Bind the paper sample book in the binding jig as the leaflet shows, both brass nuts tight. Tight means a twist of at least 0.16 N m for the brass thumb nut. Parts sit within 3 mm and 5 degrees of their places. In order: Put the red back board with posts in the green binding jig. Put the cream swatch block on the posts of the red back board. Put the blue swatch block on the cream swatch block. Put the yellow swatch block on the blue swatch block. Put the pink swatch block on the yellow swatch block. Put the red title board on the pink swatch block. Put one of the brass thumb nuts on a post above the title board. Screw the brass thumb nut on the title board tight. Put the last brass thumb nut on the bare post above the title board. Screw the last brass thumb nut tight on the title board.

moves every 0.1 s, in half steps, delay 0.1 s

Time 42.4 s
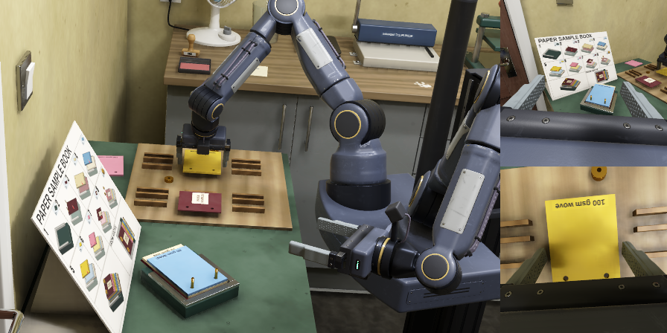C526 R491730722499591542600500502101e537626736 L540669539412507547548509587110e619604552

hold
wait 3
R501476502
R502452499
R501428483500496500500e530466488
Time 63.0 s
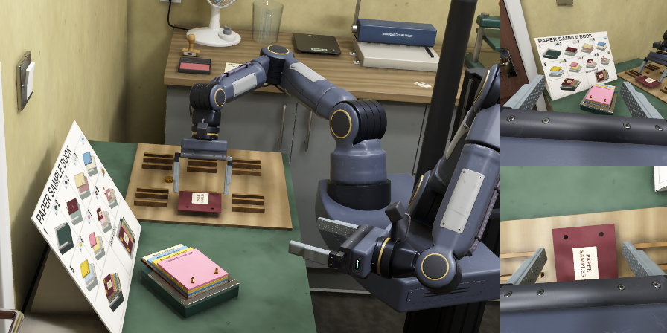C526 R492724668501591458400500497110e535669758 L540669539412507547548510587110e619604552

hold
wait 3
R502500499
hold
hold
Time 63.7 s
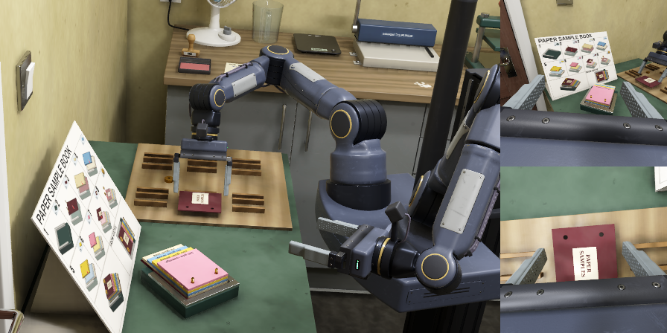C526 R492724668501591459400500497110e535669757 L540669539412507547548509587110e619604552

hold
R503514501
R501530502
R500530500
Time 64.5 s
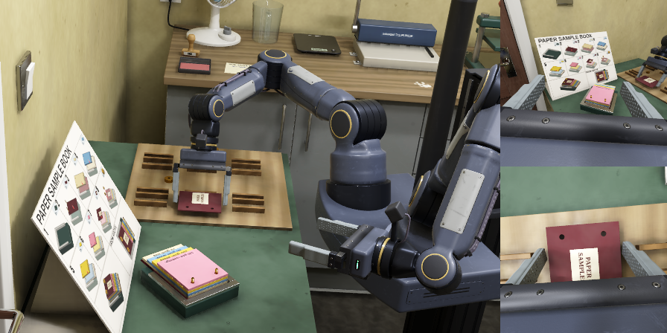C526 R492731668501591459400500497110e535672757 L540669539412507547548509587110e619604552

R500500500500500500483
hold
hold
R503498501
hold
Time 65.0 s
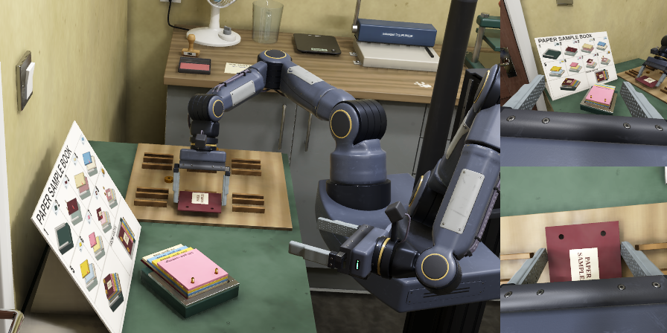C526 R492731668501591459400500497104e534672757 L540669539412507547548509587110e619604552

hold
hold
hold
R503474501e499494498
R501448497e498478497 Le500500500
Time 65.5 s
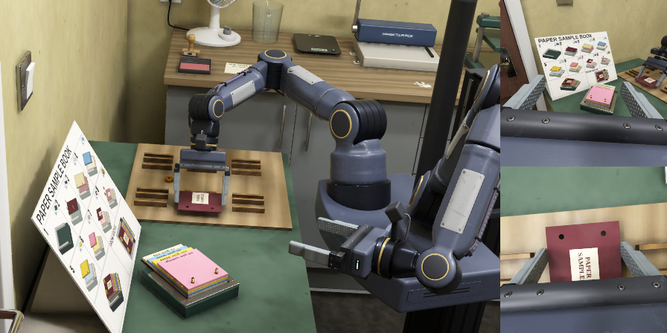C526 R492730668501591459400500497104e535672757 L540669539412507547548510587110e619604552

R500430481500496500500e489462486
R502422461500490500500e472462470
R499444432500482500500e446478449
R496478408500478500500e427498430
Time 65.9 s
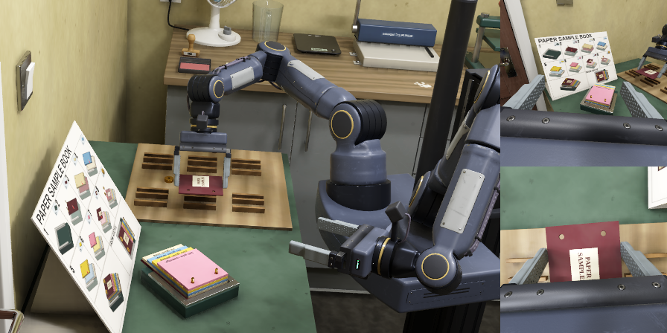C526 R492715662503591459400500492104e532665754 L540669539412507547548510587110e619604552

R496494396500476500500e424510420
R496496396501474502500e429508410
R497498398499474503500e437512407
R499498397498474501500
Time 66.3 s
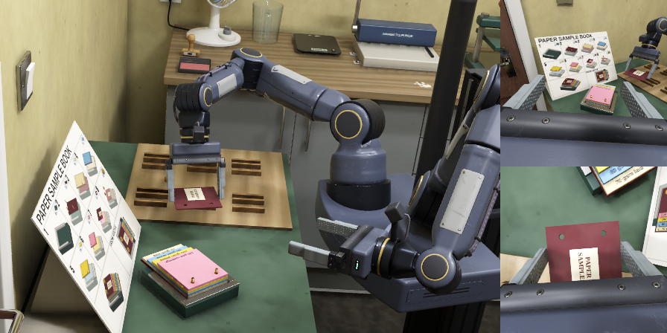C526 R490714639511591461404500473104e516666737 L540670539412507547548509587110e619604552

R496498396498474501500
R496500396500474500500e459512394
R497498398500474500500e466514387
R496500401498476501500e475510386
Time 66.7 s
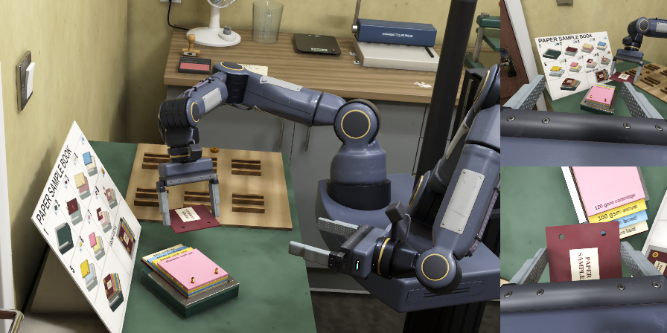C526 R489714616519591464411501454104e504668714 L540669539412507547548509587110e619604552

R495500399498476501500e484512385
R497504405498476501500
R497514428498482501500
R499520458499490503500
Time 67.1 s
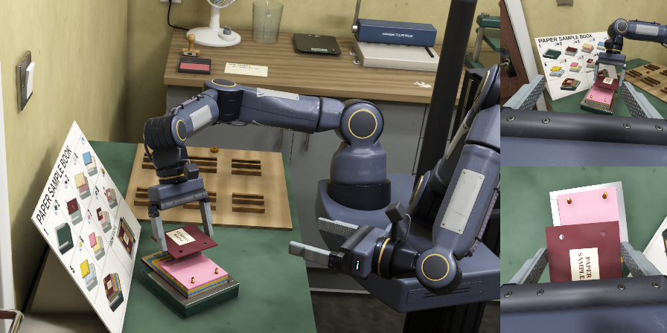C526 R488715594526591468422500438104e500670689 L540669539412507547548509587110e619604552

R500512486
hold
hold
hold
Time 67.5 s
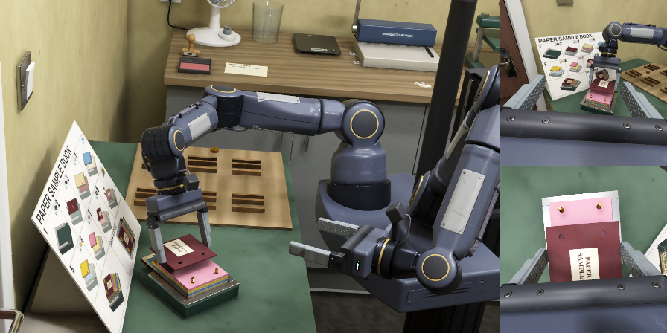C526 R488718591526591468423500436104e501672682 L540669539412507547548509587110e619604552

hold
hold
R499498503
R500498504
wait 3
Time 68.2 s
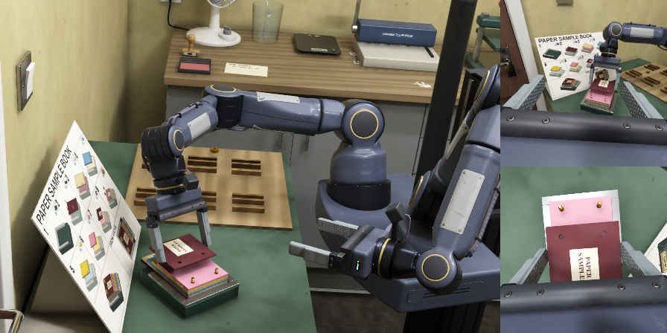C526 R487718591526591468423500436104e501671683 L540669539412507547548509587110e619604552

R509500492
R519500481
R528502473
R528502470
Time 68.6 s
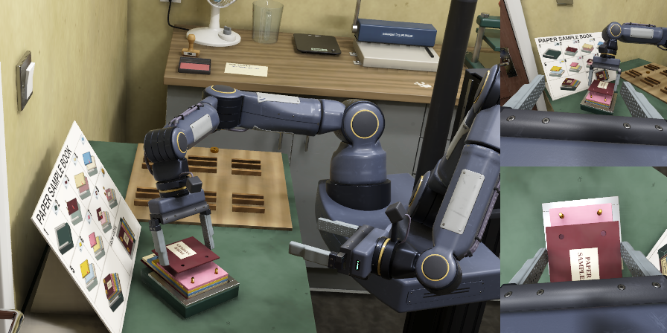C526 R490718588526591468423499436104e501671681 L540669539412507547548509587110e619604552

R526502474e502510473
R519502481499500498500e502510480
R511504491e501508490
R504506500
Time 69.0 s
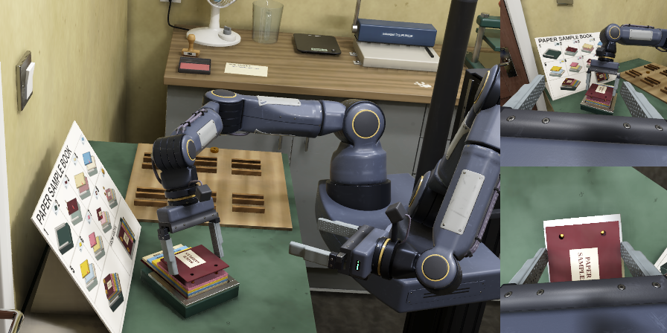C526 R494719582527591468423500436104e501672676 L540669539412507547548509587110e619604552

R502508503
R501510502
R501510502
R501508502
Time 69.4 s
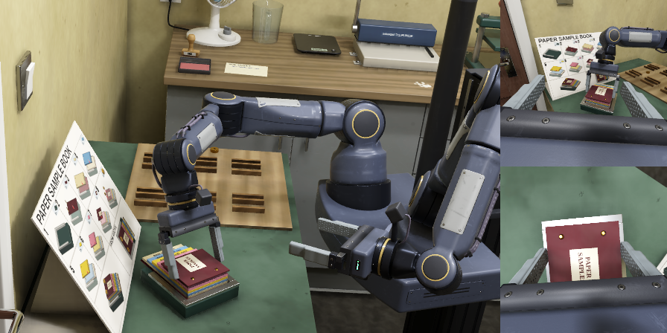C526 R495721582527591468423500436104e501674676 L540669539412507547548509587110e619604552

R502504503
hold
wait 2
R501500502500500500514
hold
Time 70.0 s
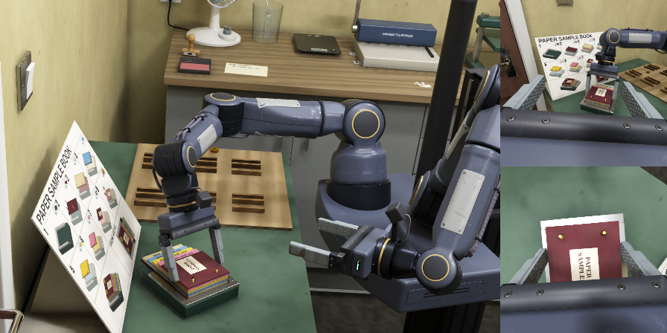C526 R495722582527591468423500436104e501674676 L540669539412507547548509587110e619604552

R501498502
hold
hold
hold
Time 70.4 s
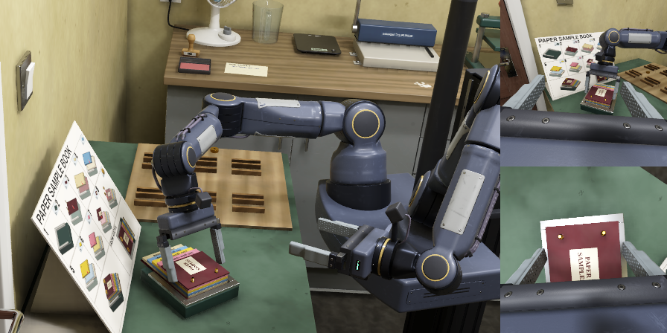C526 R495722582527591468423500436110e501674676 L540669539412507547548509587110e619604552

R502490503
R502476503
R498462515501502502500
R493452538506508501500
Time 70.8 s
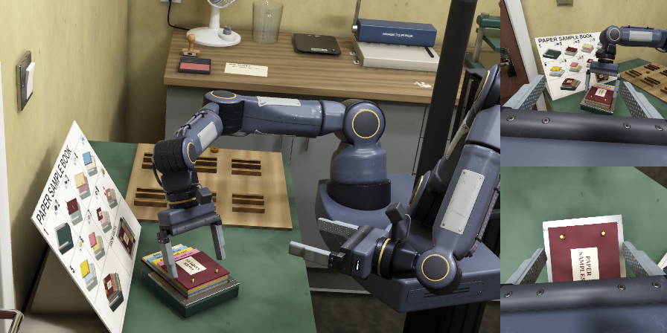C526 R495719583526591468423500436110e501673676 L540669539412507547548509587110e619604552

R487460565507518500491e496474554
R480482593510524501500e496482580
R476500612511528502484e501484599
R475506615511530502500e507482597
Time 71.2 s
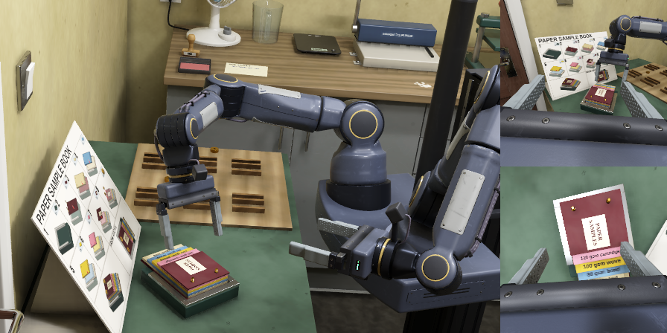C526 R491713599521593471415503448097e501667688 L540669539412507547548509587110e619604552

R476508612513528501494e514484593
R478508611513528501500e518482585
R478508611512528500494e523482582
R477506614513530501500e528484582
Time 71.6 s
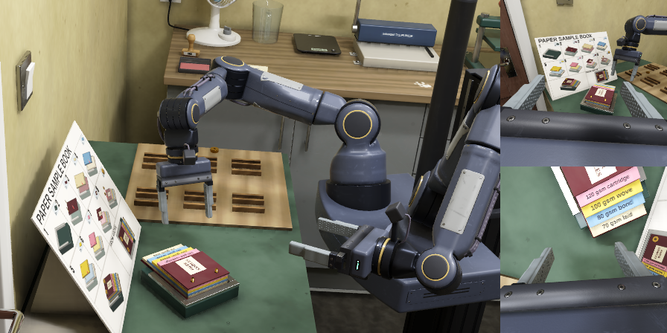C526 R485715627513596476404505472082e505662714 L540669539412507547548509587110e619604552

R478506611513528501494
R478506611513528501500
R476508612513528501494e537484566
R477506609513528501500e537486559
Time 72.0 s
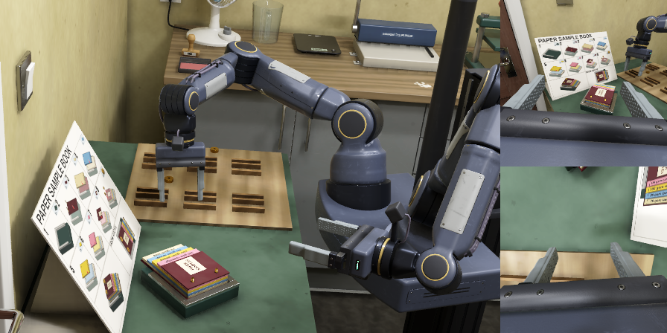C526 R481716648507598482401506491070e511658727 L540669539412507547548509587110e619604552

R477508614513530501493e542480556
R480506614513530501500e542482552
R479506613513528501494e540486545
R477506614513530501500e540486541
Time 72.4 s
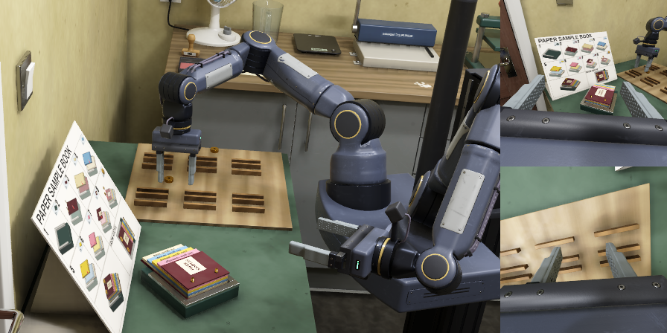C526 R475718676503600491402504517057e523654742 L540669539412507547548510587110e619604552

R480510610513528501493e537488536
R480514607513528501500e533490529
R483522589511522502500e524500523
R490532556507514503500
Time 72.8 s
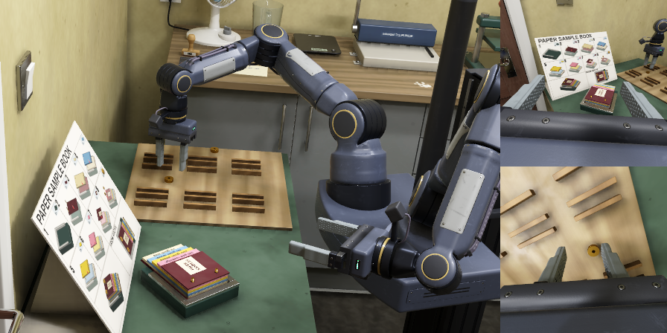C526 R471722699500600499407501537050e530652749 L540669539412507547548509587110e619604552

R498530523503506501500
R500514507
hold
R502498499
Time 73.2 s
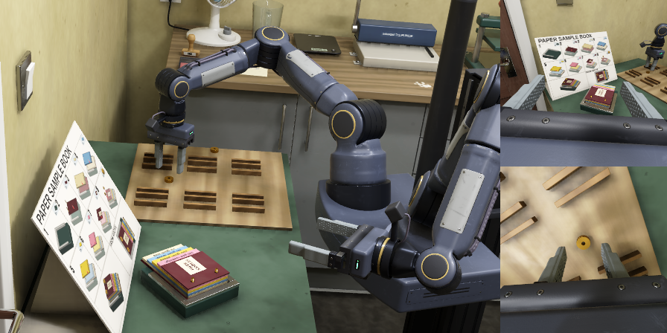C526 R470726702500600500408500539050e530654750 L540669539412507547548510587110e619604552

hold
hold
hold
R503498498
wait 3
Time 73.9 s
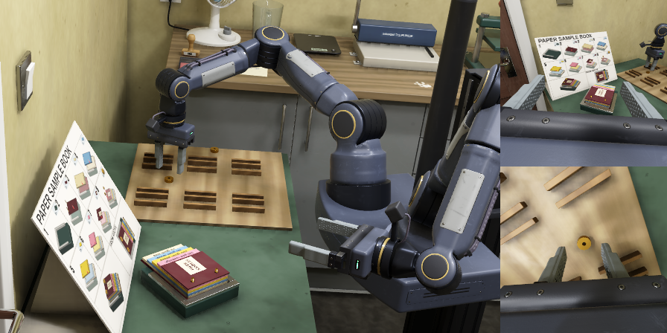C526 R470726701500600500408500539050e530654750 L540669539412507547548509587110e619604552

R500514500500500500488
R500526500500502500486
R500526500
R503520501
